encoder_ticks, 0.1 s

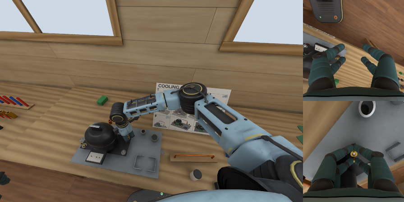R joints 82 7 -104 84 83 -74 -124, 426 38 57, -1 0 -100, -92 -39 1, 0, tips 19 -6 130, 19 8 131, -19 9 130, -19 -6 130. L joints 72 118 -63 137 104 -92 -69, 268 409 251, 0 0 -100, 0 100 0, 40, tips 18 28 131, 19 -28 131, -19 -28 131, -19 28 131. Torso joints 772. Base. Camera 130 -21 624, 67 -20 -72, -28 -96 0
2978,2131,864,3006,2996,1202,635,0,19,-6,130,19,8,131,-19,9,130,-19,-6,130,2873,3389,1334,3603,3233,1001,1265,40,18,28,131,19,-28,131,-19,-28,131,-19,28,131,772,0,0,2048

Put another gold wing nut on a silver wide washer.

2972,2129,861,3000,2991,1207,633,0,19,8,122,19,-16,117,-19,-13,117,-19,15,117,2872,3388,1334,3602,3232,1001,1266,40,18,28,131,19,-28,131,-19,-28,131,-19,28,131,772,0,0,2048
